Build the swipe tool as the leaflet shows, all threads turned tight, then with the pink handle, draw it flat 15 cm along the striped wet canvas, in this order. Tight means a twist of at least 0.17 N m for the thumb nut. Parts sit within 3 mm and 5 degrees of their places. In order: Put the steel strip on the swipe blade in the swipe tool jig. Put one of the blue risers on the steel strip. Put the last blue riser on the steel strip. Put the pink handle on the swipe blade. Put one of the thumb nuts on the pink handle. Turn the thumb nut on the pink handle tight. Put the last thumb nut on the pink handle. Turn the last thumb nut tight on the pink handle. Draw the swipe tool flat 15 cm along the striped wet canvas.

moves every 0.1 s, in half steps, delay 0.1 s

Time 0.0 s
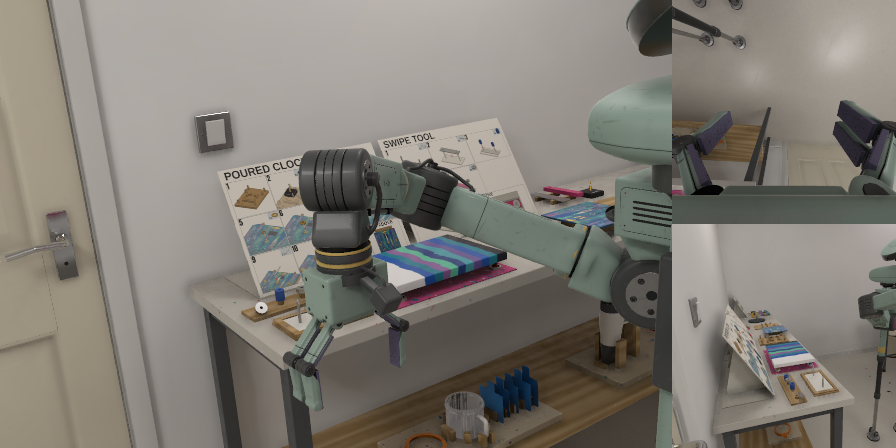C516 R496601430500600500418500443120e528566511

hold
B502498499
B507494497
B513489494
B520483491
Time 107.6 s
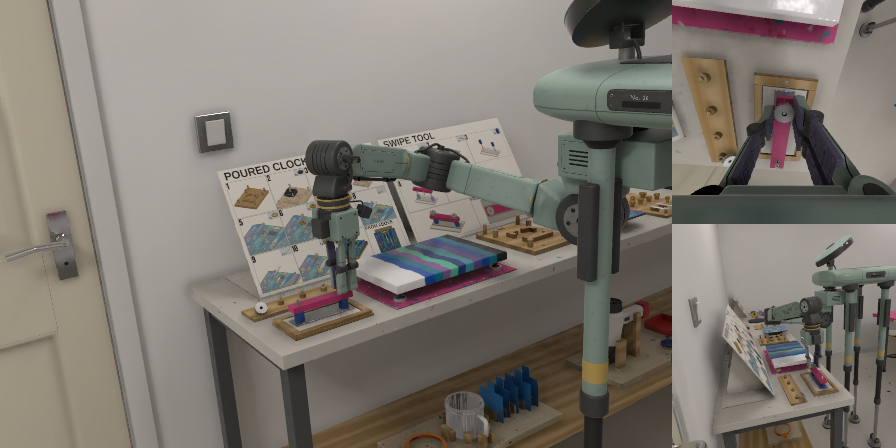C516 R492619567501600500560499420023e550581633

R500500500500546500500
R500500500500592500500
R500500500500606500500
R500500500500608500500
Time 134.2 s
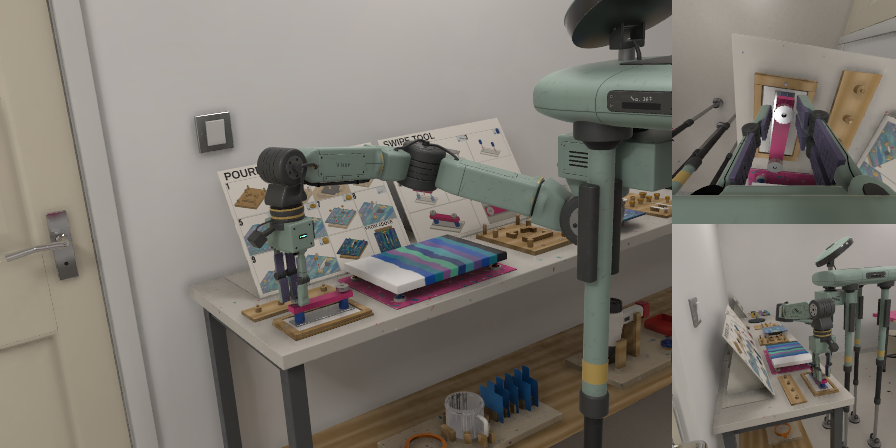C516 R471618554500600500430500572031e539574611

R500500500500390500500
R502500499500388500500
R500500500500390500500
R500500500500390500500
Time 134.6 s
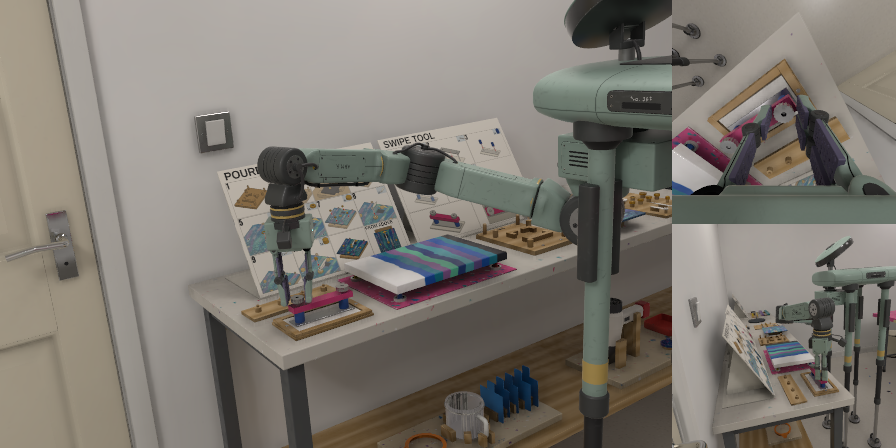C516 R471618554500600500400500498031e539576611

R500500500500390500500
R500500500500390500500
R500500500500388500500e499496498
R500500500501390502500
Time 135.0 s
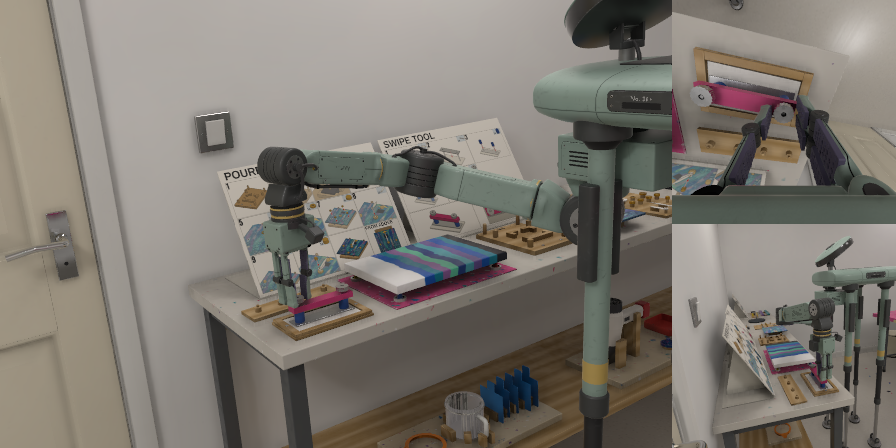C516 R471618554500600500434500425031e538578611

R500500500501392502500
R500502500500388500500
R500500500500390500500
R500500500500414500500
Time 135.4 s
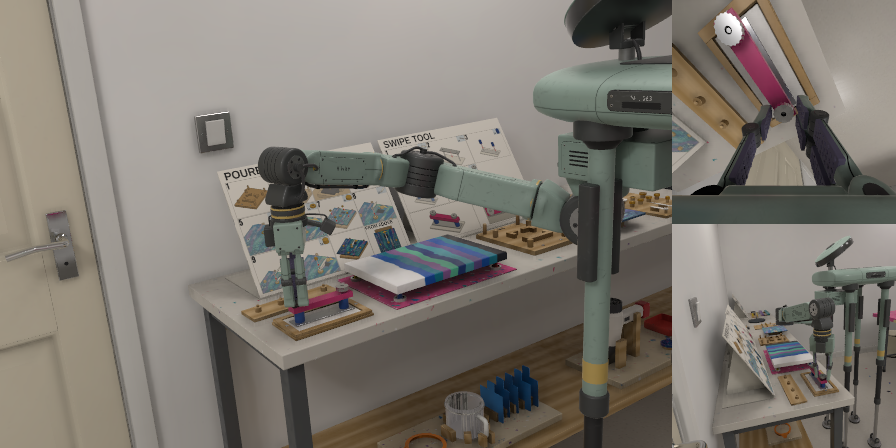C516 R471618554500600500509500400031e538578611

R500500500502458499500
hold
hold
R500500500500500500490
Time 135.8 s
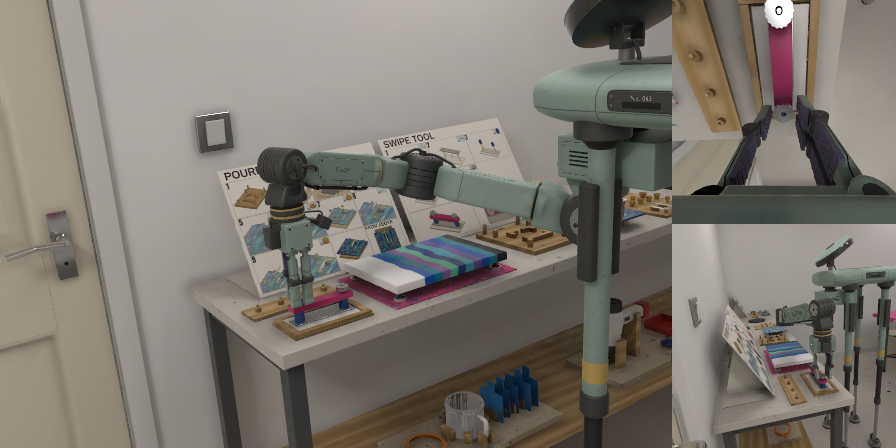C516 R471618554500600500547500412031e538579611

hold
hold
hold
R500500500500500500496
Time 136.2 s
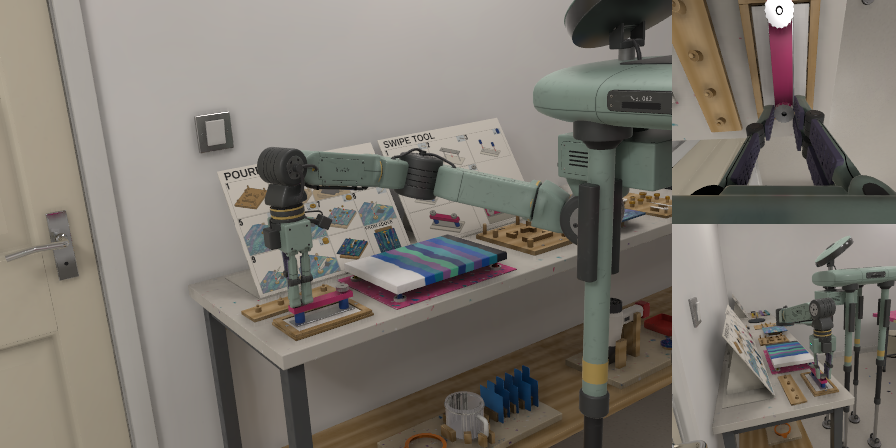C516 R471618554500600500547500412024e538579611

hold
hold
hold
R500500500500546500500
R500500500500592500500
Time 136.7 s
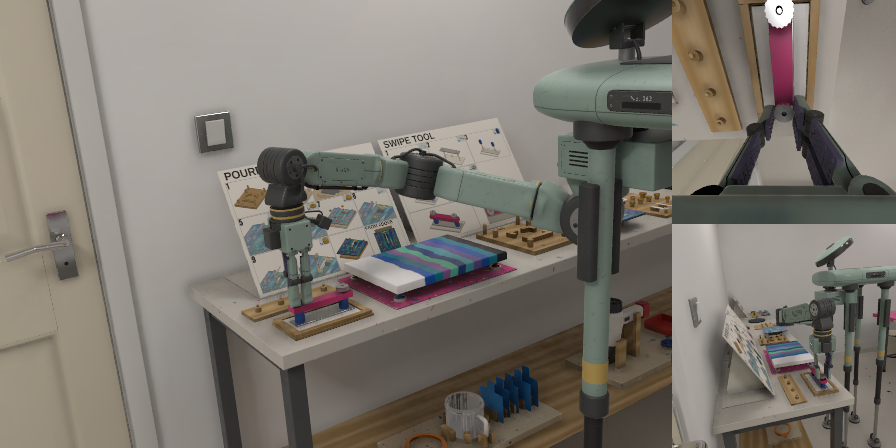C516 R471618554500600500547500412023e538579611

R500500500498608501500
R500500500500610500500
R500500500500612500500
R500500500500610500500
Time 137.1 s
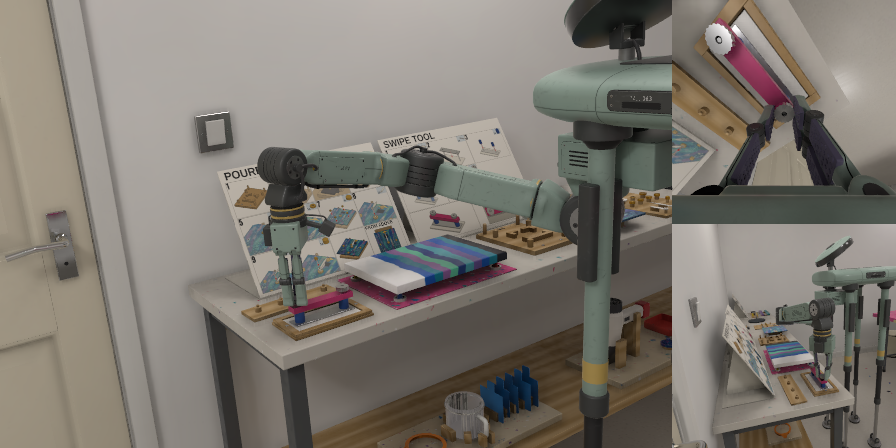C516 R471618554500600500475500403023e538577611

R500500500500612500500
R500500500500608500500
R500500500500608500500
R500500500500608500500
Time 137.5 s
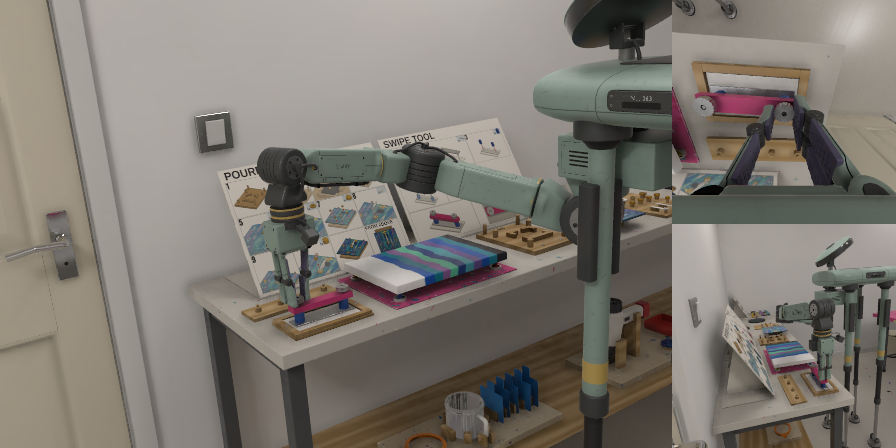C516 R471618554500600500412500452023e539575611

R500500500501610502500
R500500500500612500500
R500500500500612500500
R500500500500608500500
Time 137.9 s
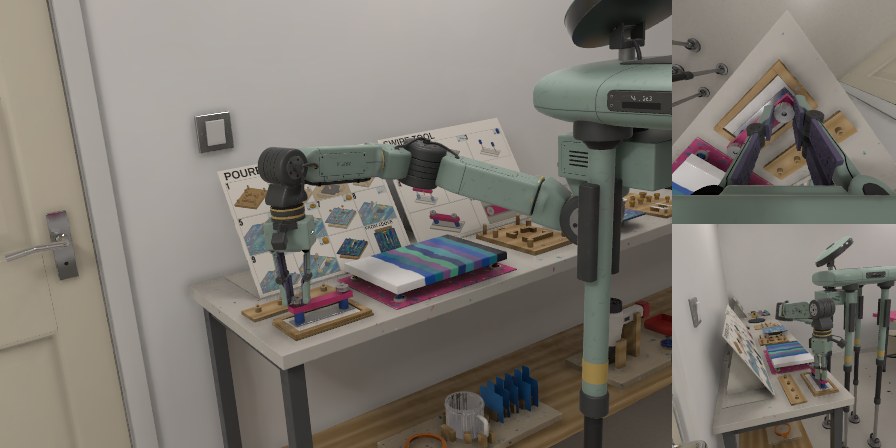C516 R471618554500600500405500531023e540572611

R500500500500610500500
R500500500500610500500
R500500500500610500500
R500500500500612500500
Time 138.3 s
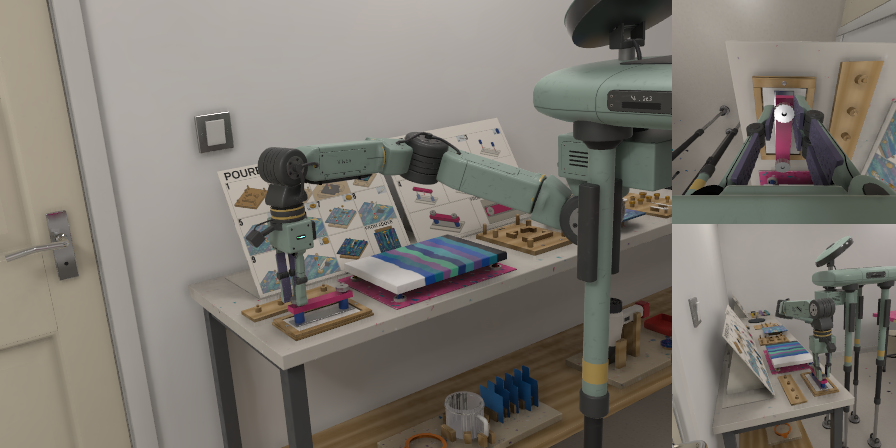C516 R471619554500600500457500590023e541569610

R500500500500608500500
R500500500500608500500
R500500500500612500500e499498498
R500500500500612500500
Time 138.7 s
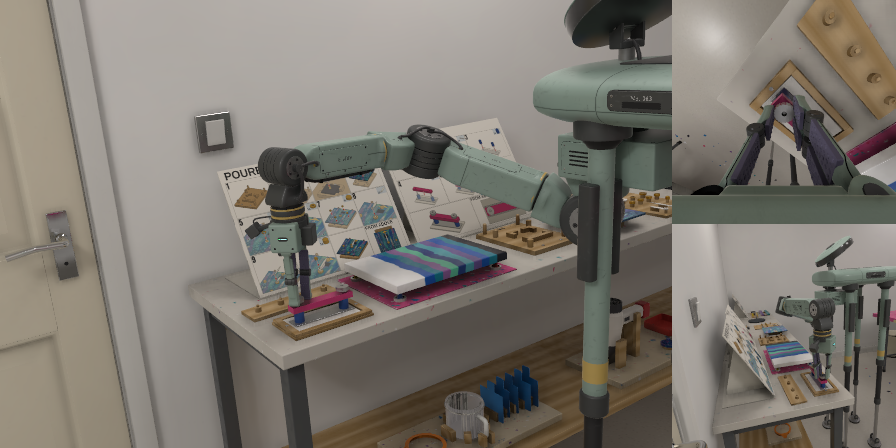C516 R471619554500600500536500593023e542566610

R500500500500610500500e501494497
R500500500500612500500e498504501
R500500500500612500500
R501502502500612500500
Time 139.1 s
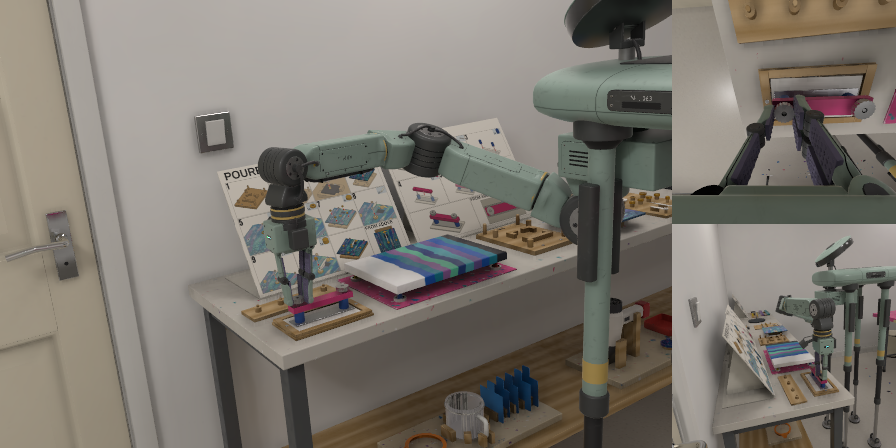C516 R471619554500600500593500537023e542566610

R500502500500608500500
R500502500500604500500
R500500500500566500500
R500500500500524500500
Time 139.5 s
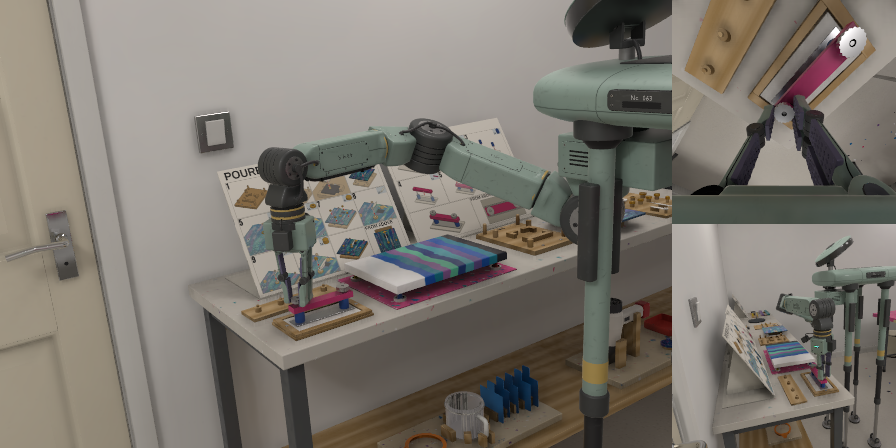C516 R471619554500600500591500459023e543563609

hold
hold
R500500500500500500510
R500500500500500500508
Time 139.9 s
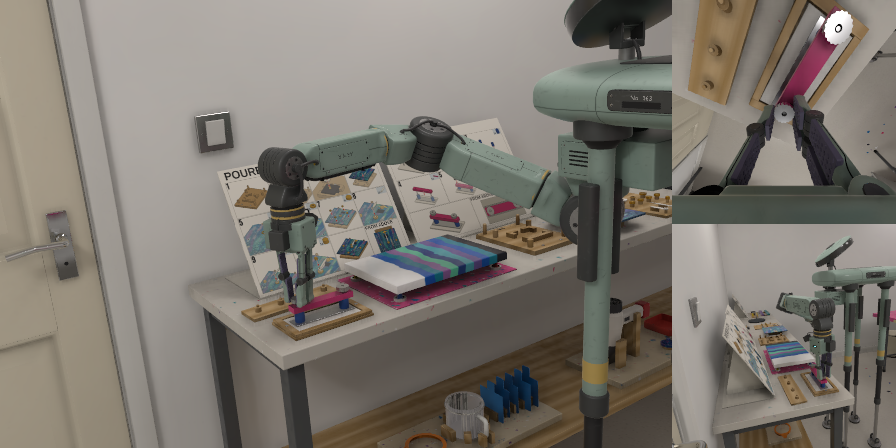C516 R471619554500600500586500449023e543562608

hold
hold
R500500500500492500500
R500500500500454500500
